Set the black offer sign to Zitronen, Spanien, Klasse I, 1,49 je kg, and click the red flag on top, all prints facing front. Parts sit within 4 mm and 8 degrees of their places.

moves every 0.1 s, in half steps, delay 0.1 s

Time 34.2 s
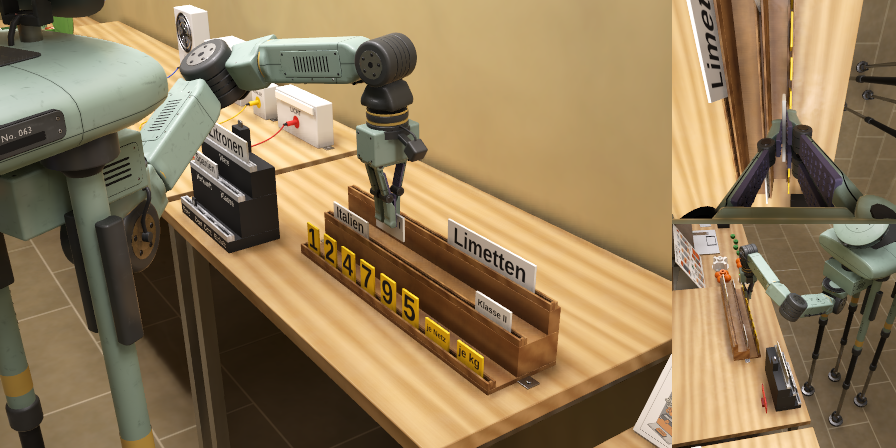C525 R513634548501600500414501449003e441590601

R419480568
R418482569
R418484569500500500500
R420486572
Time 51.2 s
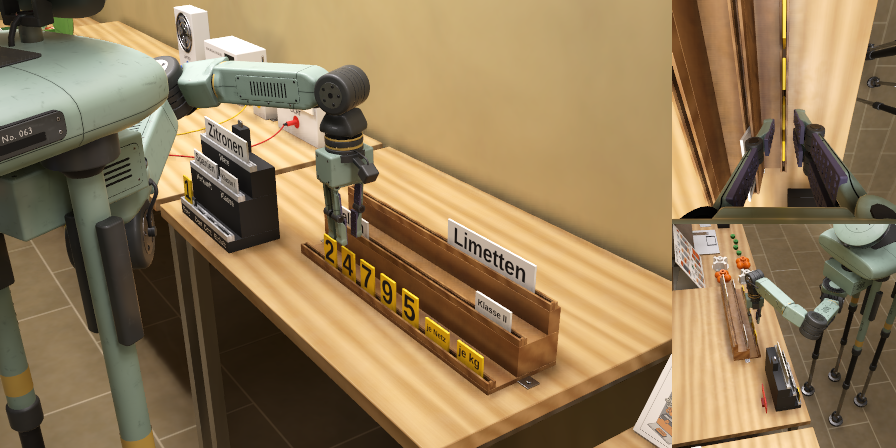C525 R498652569500600501414500449024e418599610

hold
R499500502
hold
R500502500
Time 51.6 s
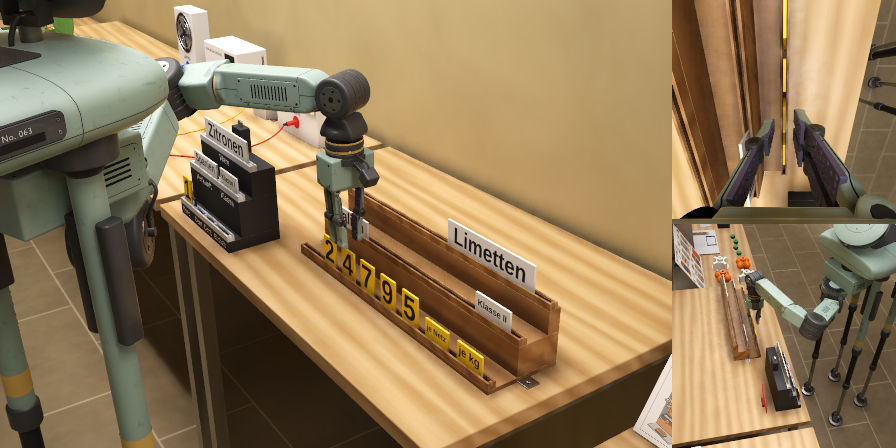C525 R498653569500600501414501449024e418600611

R498514499
R498528499
R500534500
R500534500
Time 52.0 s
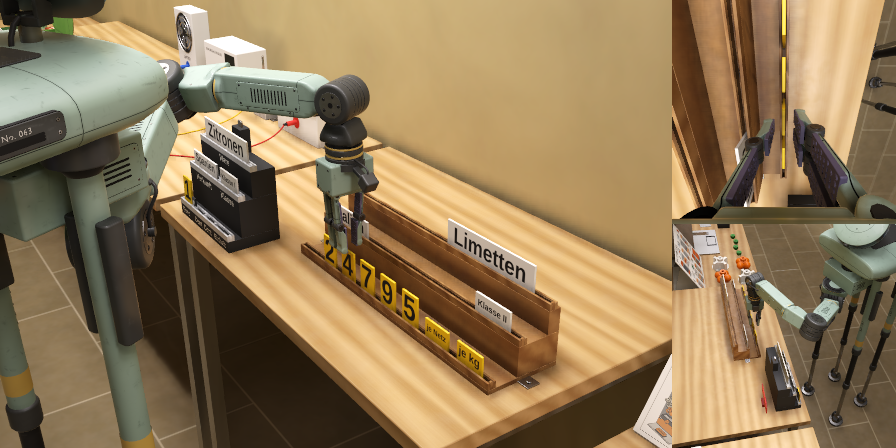C525 R498657569500600501414501449024e418601611

R500528500
R500518500500500500476
R500510500
hold
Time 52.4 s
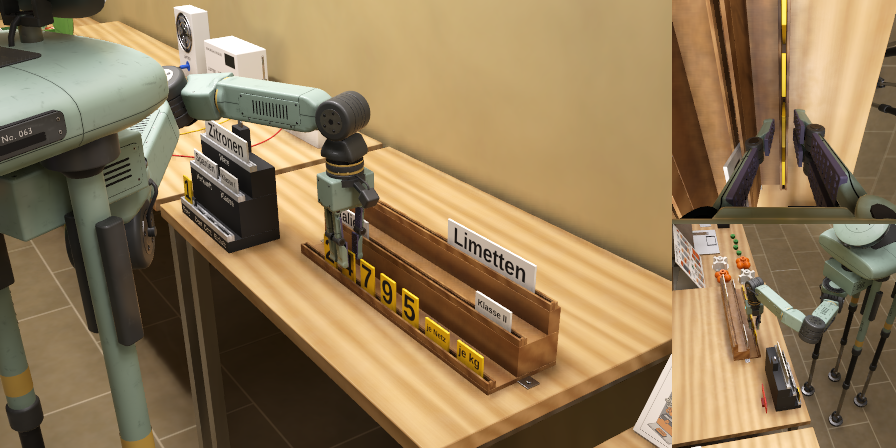C525 R498663569500600500414500449023e419604612

hold
hold
hold
hold
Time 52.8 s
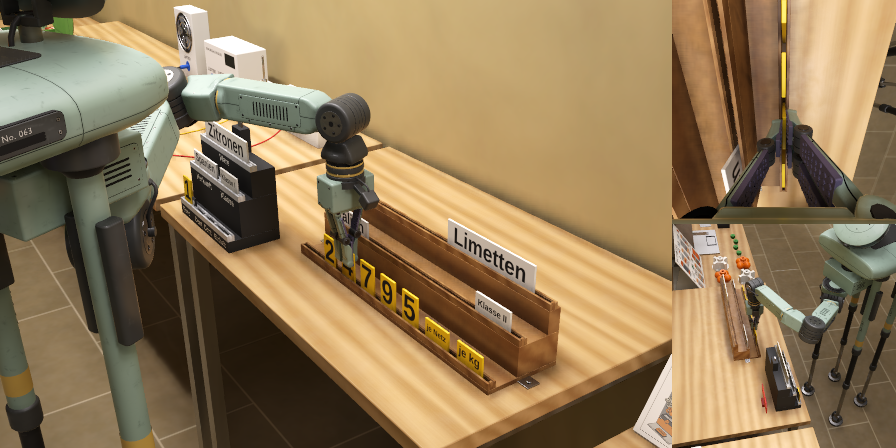C525 R498663569500600501414500449003e419604612

hold
R500494500
R500484500
R499474502
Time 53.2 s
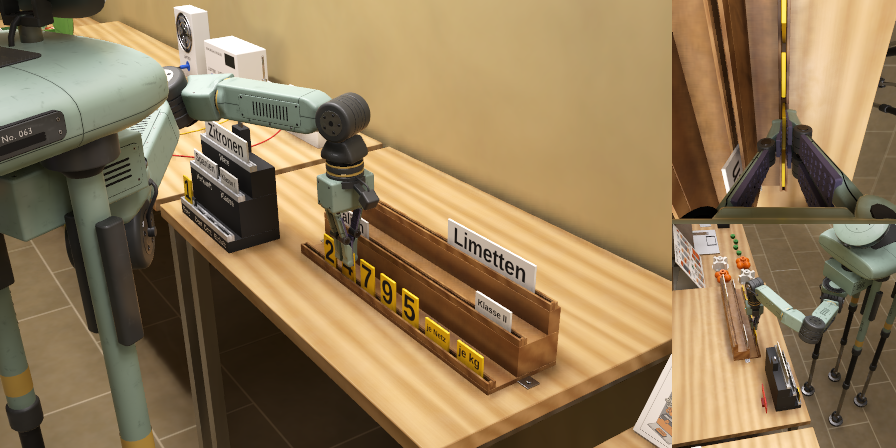C525 R498663569500600501414500449003e419604612

R498464501
R488456498
R475446501
R457436510
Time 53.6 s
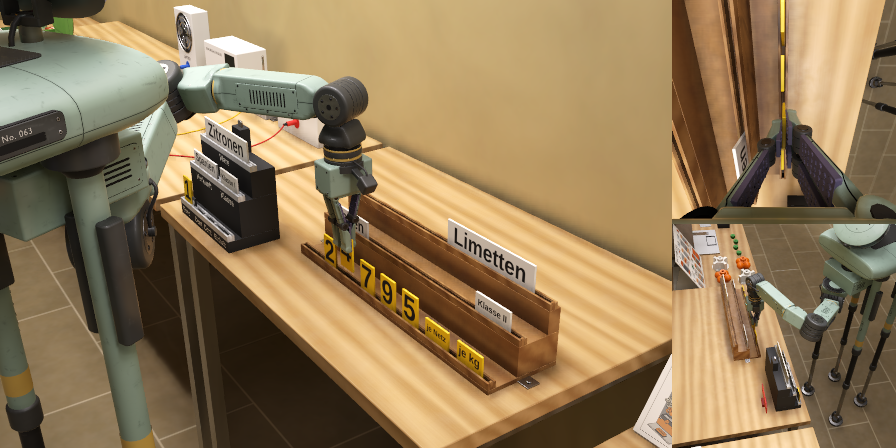C525 R497655569500600501414501449003e417600611

R444432521
R431432534
R426438545
R421444554
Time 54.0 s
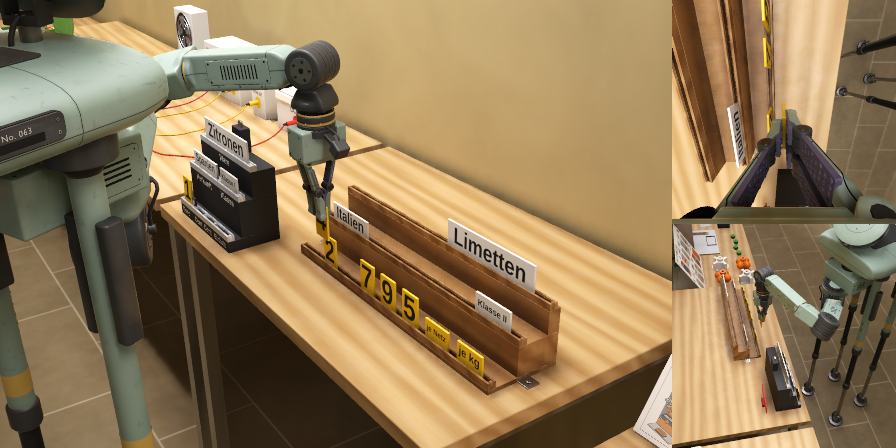C525 R485640573501600501414501449003e404596609

R422452558
R423460562e406490472
R420464566e403484462
R419468568500500500500e408482453
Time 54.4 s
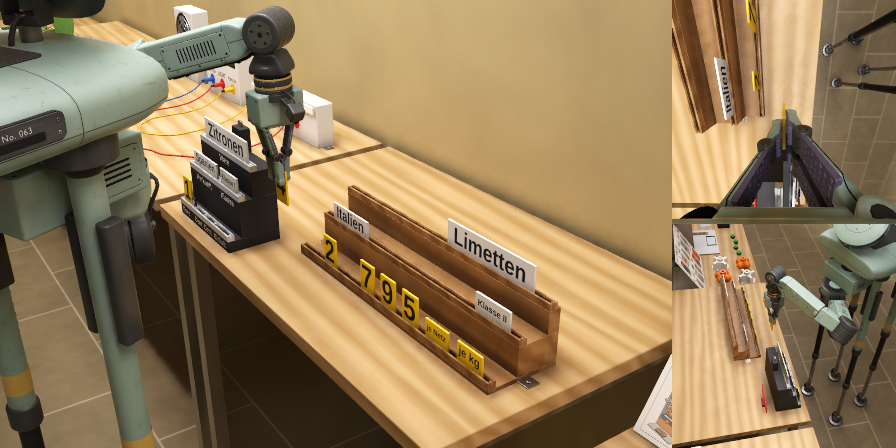C525 R468629586501600500414501449003e384597605

R422476571e419492457
R421482574502500501500e425490452
R421488574e434496455
R423494577e441492453
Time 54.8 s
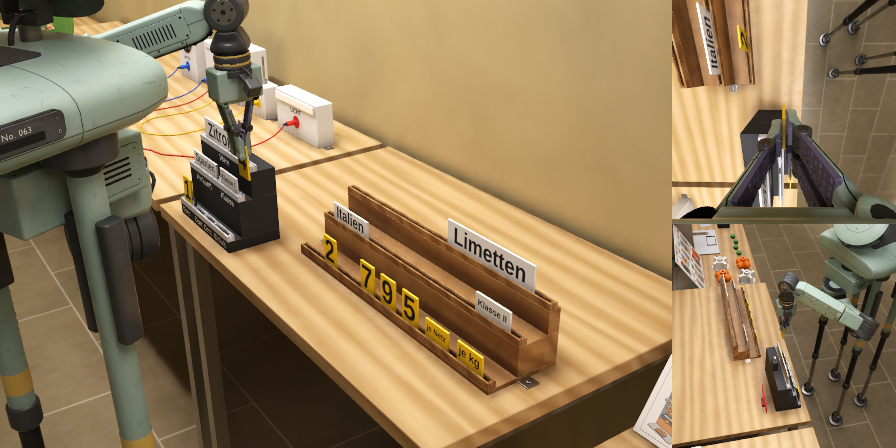C525 R450623601502600500414501449003e365594595

R426504578e453502463
R428516579e460504467
R433530578e465506471
R441548576e473520486
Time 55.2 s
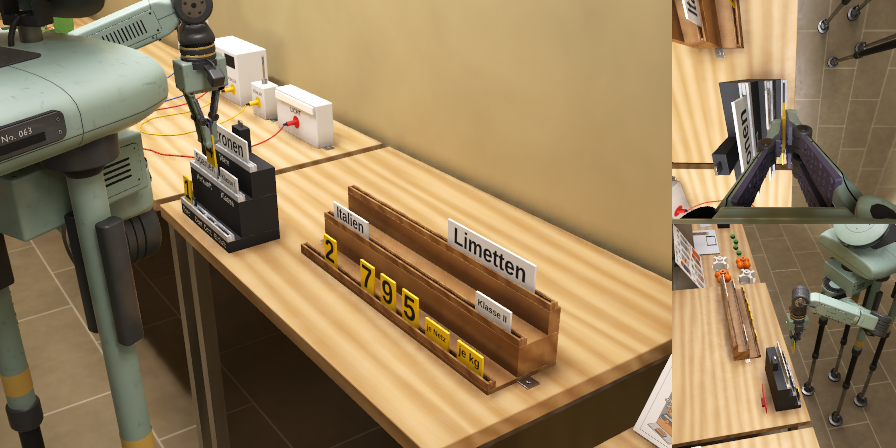C525 R433624618501600500414501449003e354595587

R454564570502500499500
R471574554
R486578540
R499566523
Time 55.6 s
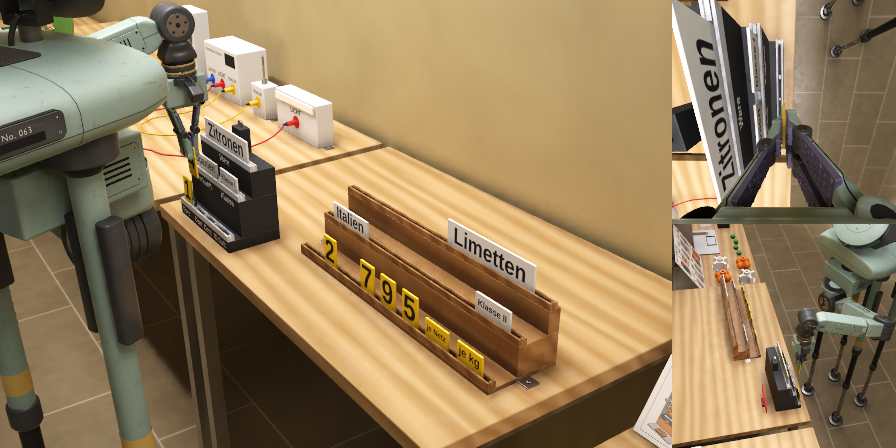C525 R422637633502600501414502449003e349602585

R506554514
R507536506
R503522503
R502510501
